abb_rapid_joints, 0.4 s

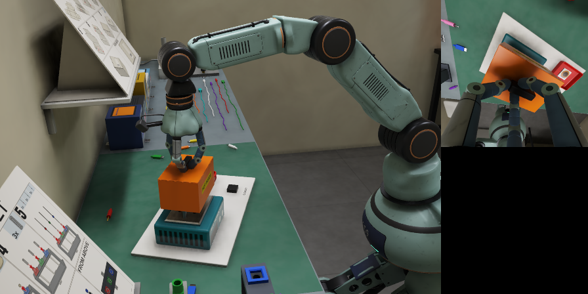R joints -9 26 62 -3 81 118, 562 74 1007, 0 -3 -100, -33 -94 2, 14, tips 0 -15 144, 14 8 146, -12 7 146. Torso joints 151. Base. Camera 558 987 1469, -8 -90 -42, -99 11 -4
MoveAbsJ [-8.5,25.9,61.5,-3.2,81.4,118.1], vmax, fine, tool0;
g_MoveTo 13.7;
Set_thumb [0.0,-15.2,144.4];
Set_index [13.9,7.5,145.6];
Set_middle [-11.8,6.6,145.6];
Set_torso [151.4];
Set_base [0.0,0.0,0.0];

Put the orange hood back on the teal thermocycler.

MoveAbsJ [-8.5,26.4,65.9,-3.3,76.5,118.4], vmax, fine, tool0;
g_MoveTo 0.0;
Set_thumb [0.0,1.2,135.1];
Set_index [-12.0,-3.7,128.6];
Set_middle [14.0,-4.9,127.6];
Set_base [0.1,0.0,0.0];
